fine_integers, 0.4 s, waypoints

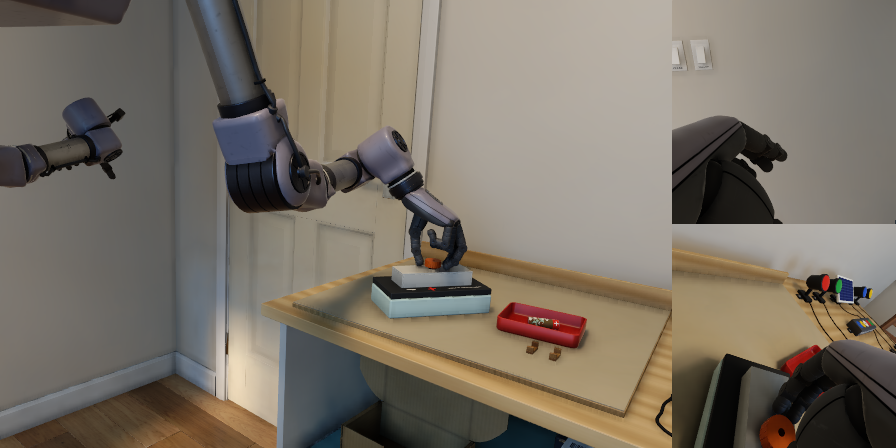R 479 -449 901, -1 1 -100, 22 -98 -1, 34, tips 15 22 124, 23 71 125, 5 71 126, -11 40 66, -27 37 59. L 517 408 1005, 61 14 -78, -8 -97 -24, 96, tips 15 12 123, 26 -105 124, 5 -106 125, -16 -106 122, -40 -102 103. Base. Camera -479 -624 1151, 91 36 -20, 37 -93 5
47883,-44854,90144,-31155,-3445,165,3411,1501,2221,12446,2265,7116,12522,500,7147,12557,-1131,4003,6556,-2699,3733,5901,51710,40751,100459,-27758,2337,-9265,9600,1504,1198,12309,2592,-10543,12443,500,-10620,12530,-1612,-10637,12167,-3973,-10203,10318,0,0,0

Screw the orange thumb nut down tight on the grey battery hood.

47910,-44771,90222,-25820,-17797,61,3409,1512,2231,12447,2219,7126,12518,500,7154,12554,-1150,4001,6567,-2699,3729,5966,51731,40714,100466,-27749,2330,-9272,9600,1500,1195,12310,2592,-10540,12445,500,-10616,12531,-1612,-10637,12167,-3972,-10201,10319,0,9,3
